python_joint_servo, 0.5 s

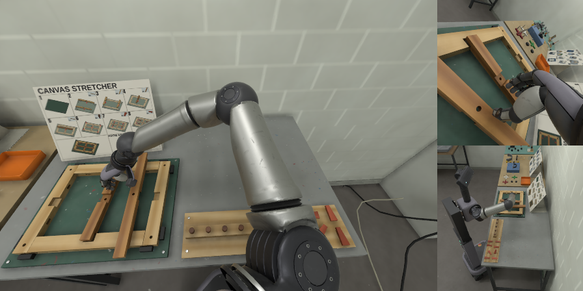R joints 115 32 50 97 -69 -26 -2, 533 -12 75, 0 0 -100, 60 80 0, 44, tips 13 11 104, 18 68 105, 3 68 105, -11 68 102. Torso joints 773. Base. Head -43 48. Camera 108 -56 586, 49 -46 -74, -68 -73 0
arm.servo_j([2.007, 0.559, 0.866, 1.693, -1.204, -0.454, -0.027])
arm.gripper.move(0.044)
arm.move_thumb(0.013, 0.011, 0.104)
arm.move_index(0.018, 0.068, 0.105)
arm.move_middle(0.003, 0.068, 0.105)
arm.move_ring(-0.011, 0.068, 0.102)
torso.move(0.773)
base.move(0.000, 0.000, 0.000)
head.move(-0.755, 0.839)

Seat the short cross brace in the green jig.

arm.servo_j([1.933, 0.332, 0.918, 1.477, -1.165, -0.467, 0.107])
arm.gripper.move(0.045)
arm.move_middle(0.003, 0.067, 0.105)
torso.move(0.774)
